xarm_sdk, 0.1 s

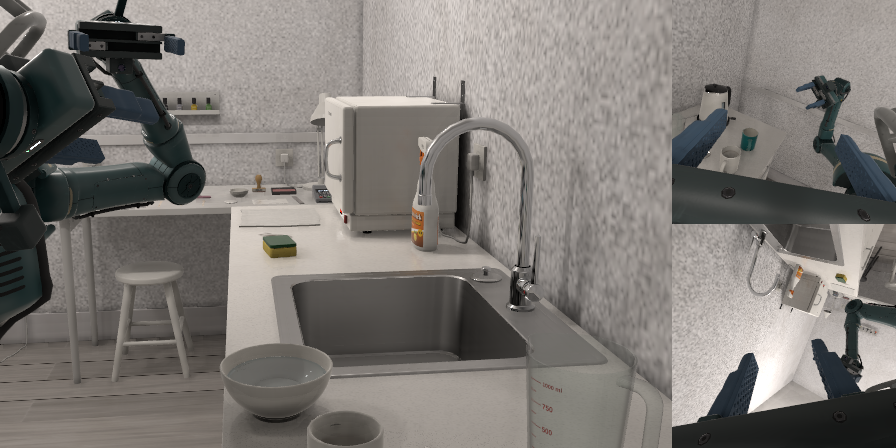R 305 -296 409, 49 85 -19, -77 33 -54, 55. L 277 67 484, 31 -95 -7, -95 -31 4, 110. Camera 411 -971 476, 12 97 -22, 99 -12 0
right.set_servo_cartesian([305.4, -296.3, 408.8, -108.9, 54.9, -45.6])
right.set_gripper_position(428)
left.set_servo_cartesian([276.6, 67.2, 483.9, 148.7, -85.3, -40.6])
left.set_gripper_position(850)

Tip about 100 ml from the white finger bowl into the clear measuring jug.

right.set_servo_cartesian([323.5, -268.3, 372.7, -112.6, 47.4, -45.0])
right.set_gripper_position(358)
left.set_servo_cartesian([276.4, 67.3, 484.0, 148.7, -85.3, -40.6])
